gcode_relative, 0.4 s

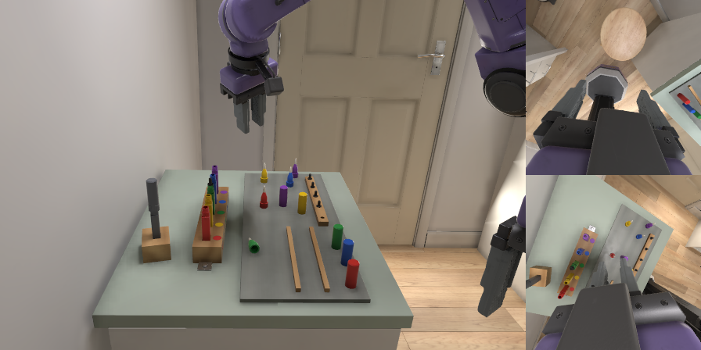R 416 -567 206, -24 -31 -92, -96 -3 26, 26. L 475 -7 165, 0 0 -100, 0 -100 0, 94. Camera 834 57 421, -54 -74 -40, -82 58 3

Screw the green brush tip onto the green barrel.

T1 G91 G1 X20.6 Y65.3 Z2.4 A23.5 B-2.5 C2.6 S25.7
